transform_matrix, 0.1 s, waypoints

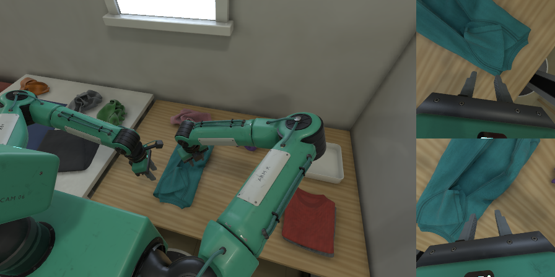R 531 -73 102, 14 -2 -99, 72 -68 12, 39. L 428 83 102, 4 -19 -98, -93 -36 3, 38. Base. Camera 59 -304 871, 60 22 -77, 28 -96 -5
right matrix: 0.679 0.720 0.142 0.531 0.730 -0.683 -0.021 -0.073 0.082 0.117 -0.990 0.102; gripper: 0.039
left matrix: 0.355 -0.934 0.037 0.428 -0.915 -0.355 -0.193 0.083 0.194 0.035 -0.980 0.102; gripper: 0.038
base: 0.000 0.000 0.000

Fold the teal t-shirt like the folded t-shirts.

right matrix: 0.480 0.873 0.087 0.479 0.872 -0.485 0.065 -0.081 0.099 0.045 -0.994 0.102
left matrix: 0.196 -0.980 0.031 0.410 -0.961 -0.199 -0.191 0.072 0.193 0.008 -0.981 0.095
base: 0.000 0.000 0.001
